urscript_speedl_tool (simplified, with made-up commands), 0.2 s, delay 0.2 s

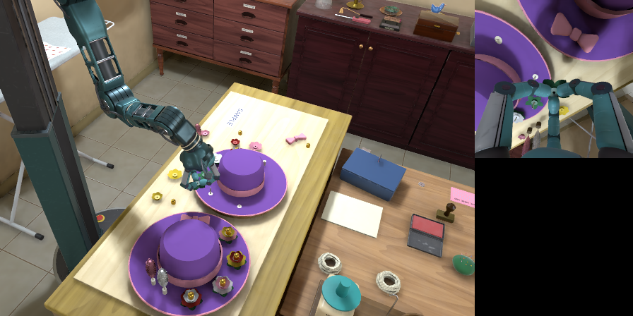R -75 896 850, 0 100 0, -99 0 11, 12, tips 0 -14 136, 12 7 137, -12 7 137. Base. Camera 1001, 4 68 74, 100 -5 0

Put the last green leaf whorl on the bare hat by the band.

speedl(in_tool([-0.031, -0.032, 0.023, 0.03, -0.02, 0.11]), a=5)
rq_move(255)
set_thumb([0.000, 0.000, 0.000])
set_index([0.000, 0.000, 0.000])
set_middle([0.000, 0.000, 0.000])
set_base([0.000, 0.000, 0.00])
